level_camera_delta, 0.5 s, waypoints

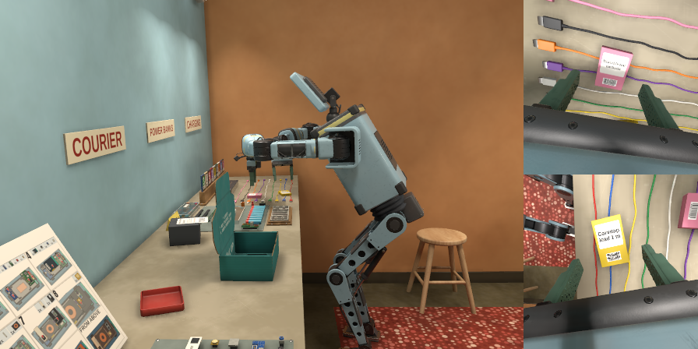R 105 406 2327, 5 94 -34, -99 -1 -17, 83. L -62 409 2256, 0 100 0, 10 0 99, 83. Base. Camera 494, -1 16 99, 100 4 0

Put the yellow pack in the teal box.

R501529494499500499497 L499528503500500500497 B500500500
